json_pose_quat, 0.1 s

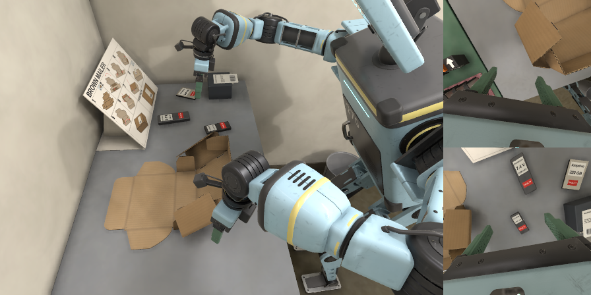R 590 -298 211, 16 -2 -99, -8 -100 1, 110. L 533 260 183, 17 -5 -98, -58 -81 -5, 82. Base. Camera 567 600 801, -5 -69 -72, -100 7 0
{"right": {"position": [0.590, -0.298, 0.211], "rotation": [0.008, 0.996, -0.042, 0.082], "gripper": 0.110}, "left": {"position": [0.533, 0.260, 0.183], "rotation": [0.000, -0.947, 0.309, -0.087], "gripper": 0.082}, "base": [0.000, 0.000, 0.000]}

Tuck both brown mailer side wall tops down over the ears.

{"right": {"position": [0.577, -0.248, 0.222], "rotation": [0.005, 0.997, -0.016, 0.070]}, "left": {"position": [0.538, 0.260, 0.185], "rotation": [0.003, -0.929, 0.363, -0.077]}}
